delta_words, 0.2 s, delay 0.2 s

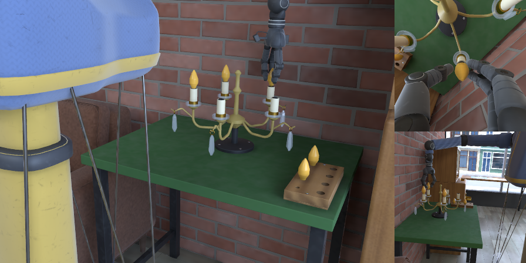R 287 264 1468, -1 100 0, -16 0 99, 31, tips 0 -27 176, 15 25 177, -15 28 178. Base. Camera 520, 1 32 95, 100 -2 0

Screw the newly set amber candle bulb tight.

R right 3 ccw 47 open 2t500498501i500502501m500500500 B500500500
